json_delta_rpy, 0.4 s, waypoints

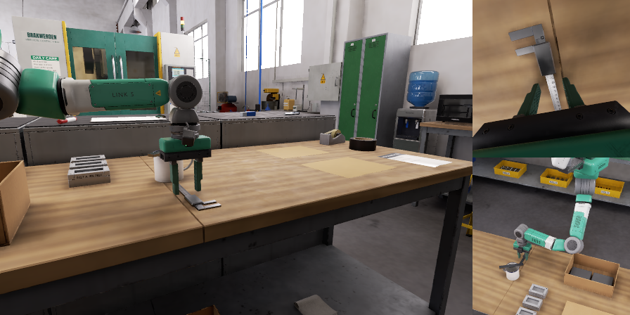R 298 -242 22, 0 0 -100, -32 95 0, 44. Base. Camera -351 -253 235, 96 -16 -21, -16 -99 0

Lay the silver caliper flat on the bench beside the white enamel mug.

{"arm": {"position": {"x": -0.4, "y": 0.7, "z": 67.7}}, "base": {"forward": -0.2, "left": -0.1, "turn_left": 0.0}}
